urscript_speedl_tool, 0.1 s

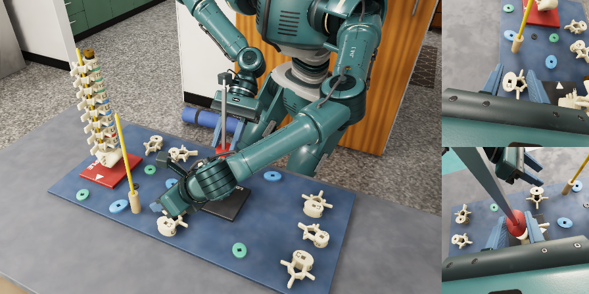R 8 508 659, -32 69 -65, -90 -1 43, 33. L -128 586 559, -57 70 43, 59 -1 81, 43. Base. Camera 701, 0 61 79, 100 0 0

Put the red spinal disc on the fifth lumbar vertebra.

speedl(in_tool([-0.106, 0.001, 0.095, 0.00, 0.00, 0.00]), a=5) # right
rq_move(200) # right
speedl(in_tool([0.000, 0.000, 0.000, 0.00, 0.00, 0.00]), a=5) # left
rq_move(156) # left
set_base([0.000, 0.000, 0.00])
